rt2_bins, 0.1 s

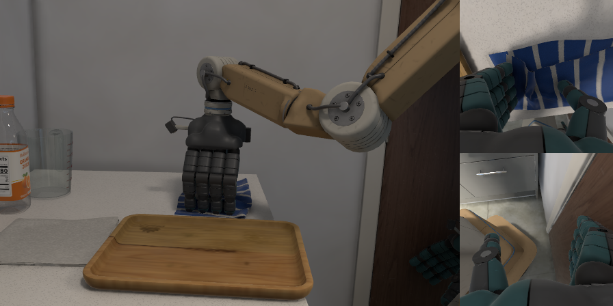R 230 -226 621, 51 41 -75, 61 -80 -3, 156, tips 0 -96 181, 43 93 184, 14 93 184, -14 93 184, -43 93 184. L 541 379 937, 0 1 -100, 56 -83 -1, 93, tips 0 61 181, 43 -58 183, 14 -58 183, -14 -58 183, -43 -58 183. Camera -154 1108 1245, 65 -73 -21, -74 -67 3

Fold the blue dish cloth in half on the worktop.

0 128 128 128 128 128 128 0 128 128 128 128 128 128 128 128 128 128 128 128 128 128 128 129 128 132 128 128 128 101 128 128 127 128 128 128 128 128 128 128 128 128 128 128 128
